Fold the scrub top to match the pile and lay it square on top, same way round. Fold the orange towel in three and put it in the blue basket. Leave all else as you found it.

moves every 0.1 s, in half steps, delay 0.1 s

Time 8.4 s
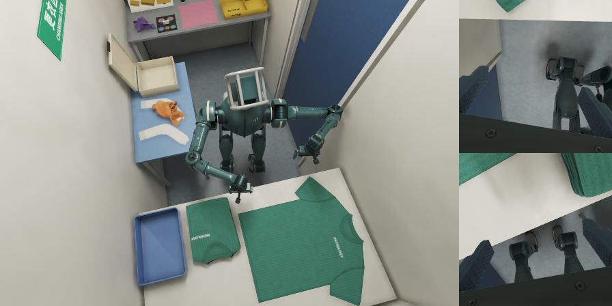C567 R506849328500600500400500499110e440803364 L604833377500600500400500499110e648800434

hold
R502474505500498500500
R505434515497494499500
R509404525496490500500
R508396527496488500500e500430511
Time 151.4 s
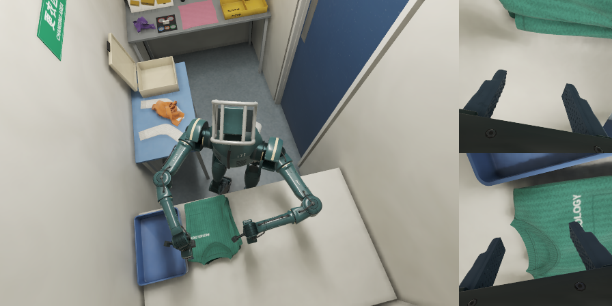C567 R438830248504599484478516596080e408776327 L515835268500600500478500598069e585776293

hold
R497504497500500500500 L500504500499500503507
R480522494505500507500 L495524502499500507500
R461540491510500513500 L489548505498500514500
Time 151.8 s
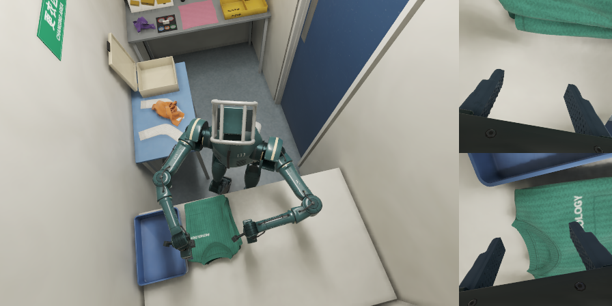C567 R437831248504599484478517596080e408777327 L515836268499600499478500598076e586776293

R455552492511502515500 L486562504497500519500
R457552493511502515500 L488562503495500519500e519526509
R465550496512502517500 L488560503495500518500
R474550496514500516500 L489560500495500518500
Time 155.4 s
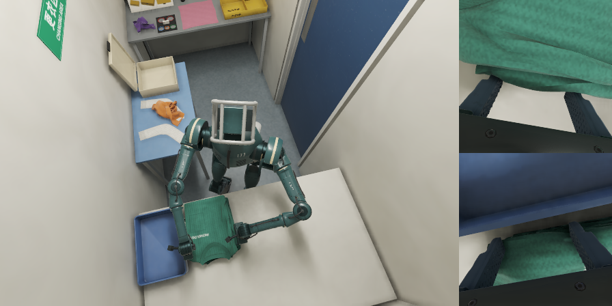C567 R428863248487599497478500598080e421793322 L499864266480598495477500597075e579791290

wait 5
R502502499 L500502500
hold
hold
hold
R488490499 L520496506
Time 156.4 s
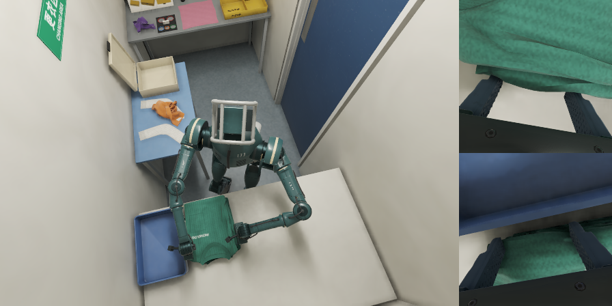C567 R429863248487599497478500598080e422793322 L499864266480598495477500597075e579791290

R478478494 L540490511
R476460495 L542470510500500496500
R482450499 L528450509501500493500
R486446502499500498500 L512440508503500492500
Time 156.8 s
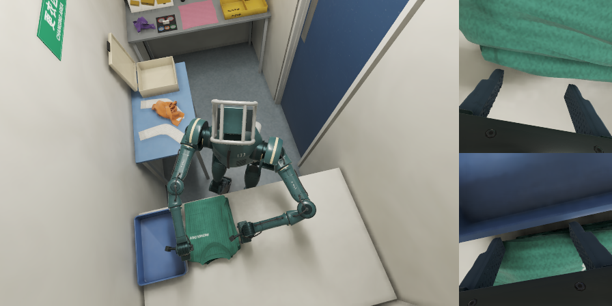C567 R426859248487599497478500597080e420791322 L505862268481598495477500597075e584789292

R491450504 L504442509503500492500
R496450506501500497500 L499442507503502492500
R498452510500500496500 L495442509503502492503e487464495
R496452511500500496500 L496442511501500493500
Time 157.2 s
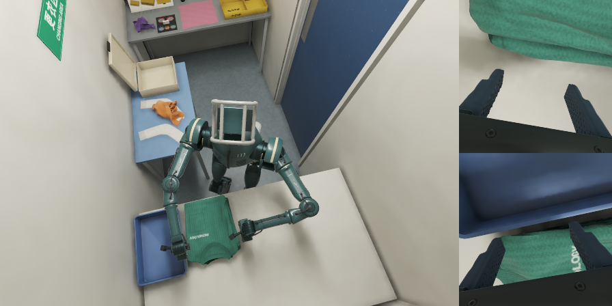C567 R423848248488599497478500597080e416785323 L506849270486599497478500598075e585784292

R495454513500500496500 L496442511501500493504
R500454515500500496500 L496442511501500493500
R499454518498500496500 L493444510501500493504
R498456521498500496500 L492444512501500493500
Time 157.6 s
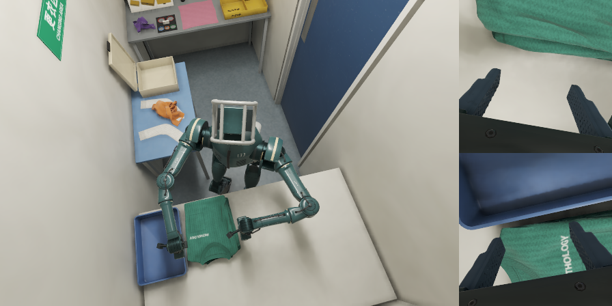C567 R423838251491600497478501597080e410780326 L506837272491600498478500598082e583777292

R497456523498500496500e468470521 L492444512502500495504
R499458527498500496500e467470523 L490444513502500495500
R498456529498500496500e466472526 L490446513501500493504
R497458532498500496500 L489444514501500493500
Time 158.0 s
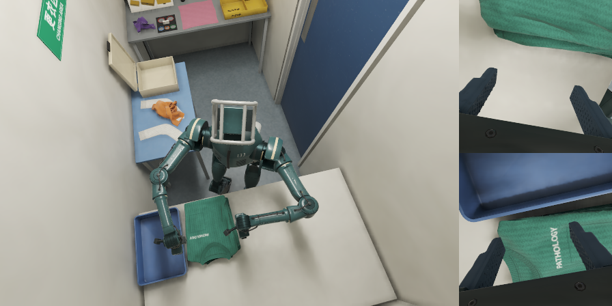C567 R423829256494600495478503597080e403774330 L504825275496600499478500598090e580771291

R497458534498500496500 L487444515502500495504
R499458538498500496500 L487446515502500495500e477464502
R500458539498500496500 L485446515501500493503
R499458542499500494500 L485444515501500493500
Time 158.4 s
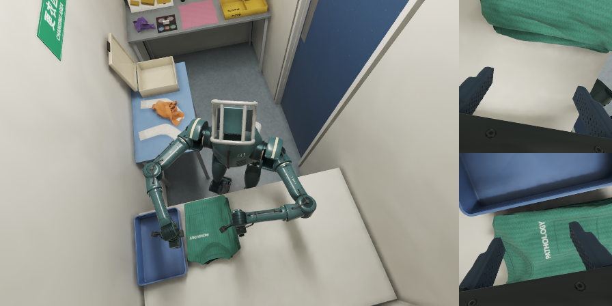C567 R422820263496600494478505597080e396769336 L501814278500600500478500598098e575765291

R500460544 L484444518502500495504
R501462546498500496500 L484446518502500495500
R501462548498500496500 L482448519501500493504
R499462553498500496500 L482446519501500493500
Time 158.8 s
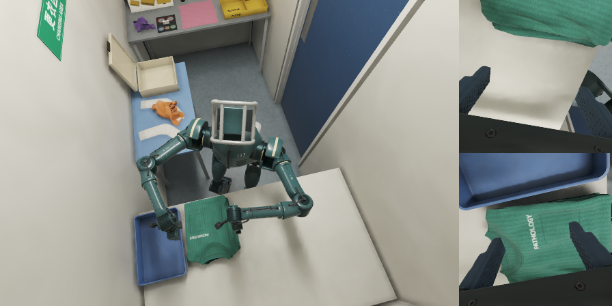C567 R422812272499600492478507597080e389766343 L498802282504600501478500598105e569759292

R500464550498500496500 L482450519502500495500
R501478532 L490468511501500497500
R500492511 L497490503
R500500500
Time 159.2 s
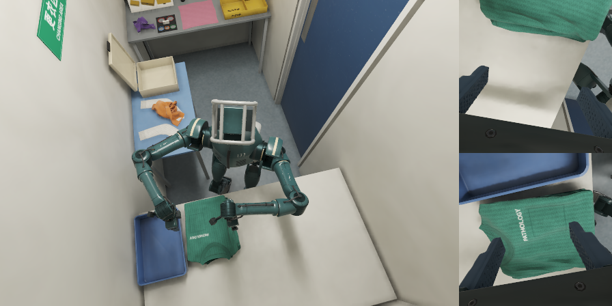C567 R422805281502600491478509597080e384763350 L495793285508600502478500598109e563754292

hold
hold
hold
L500500500
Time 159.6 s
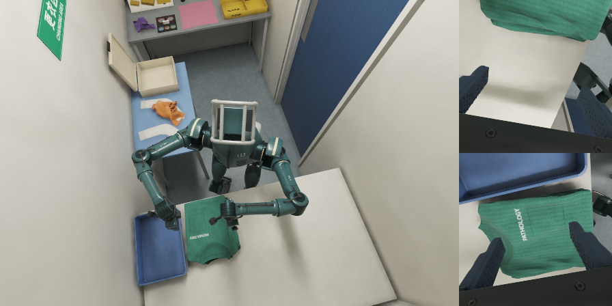C567 R422805282502600491478509597080e384763350 L495793285508600502478500598109e563754292

hold
R498500501
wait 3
B498501496
B493503484
R500500500 B487506466
